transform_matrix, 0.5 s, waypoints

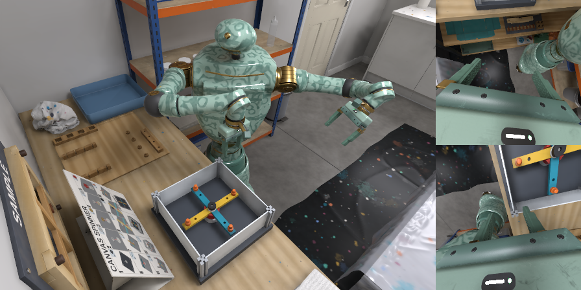R 440 -11 242, 1 0 -100, 62 -78 0, 60. L 361 411 274, 14 -54 -83, -96 -27 1, 110. Base. Camera 1163 -90 934, -73 2 -68, -1 100 4
right matrix: 0.784 0.621 0.006 0.440 0.621 -0.784 0.001 -0.011 0.006 0.003 -1.000 0.242; gripper: 0.060
left matrix: 0.230 -0.962 0.145 0.361 -0.794 -0.272 -0.544 0.411 0.562 0.010 -0.827 0.274; gripper: 0.110
base: 0.000 0.000 0.000

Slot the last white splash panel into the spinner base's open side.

right matrix: 0.783 0.621 0.000 0.434 0.621 -0.783 -0.001 -0.015 -0.001 0.001 -1.000 0.248
left matrix: 0.230 -0.962 0.145 0.361 -0.795 -0.272 -0.543 0.411 0.562 0.009 -0.827 0.274
